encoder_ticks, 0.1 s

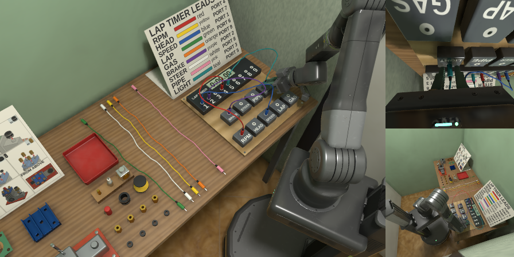R joints 68 47 102 86 37 -133, 353 -371 62, 70 -12 -71, 18 98 0, 20. Torso joints 497. Base. Camera 235 557 1042, 24 -50 -83, -89 -45 1
2817,2582,3207,3030,2467,532,20,497,0,0,2048

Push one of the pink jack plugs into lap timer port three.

2811,2570,3209,3007,2455,559,20,497,0,0,2048
